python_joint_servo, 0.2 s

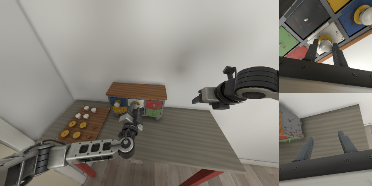R joints 120 56 -122 125 66 -62 -107, 472 -216 236, 56 2 -83, 5 -100 0, 62. L joints 29 31 -76 113 -55 -77 39, 477 96 147, 100 5 0, -3 63 78, 36. Torso joints 481. Base. Camera 125 14 527, 78 12 -62, 16 -99 0
right.servo_j([2.103, 0.986, -2.137, 2.188, 1.153, -1.077, -1.867])
right.gripper.move(0.062)
left.servo_j([0.503, 0.546, -1.318, 1.968, -0.954, -1.348, 0.689])
left.gripper.move(0.036)
torso.move(0.481)
base.move(0.000, 0.000, 0.000)

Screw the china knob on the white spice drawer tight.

left.servo_j([0.420, 0.524, -1.222, 1.970, -0.987, -1.284, 1.159])
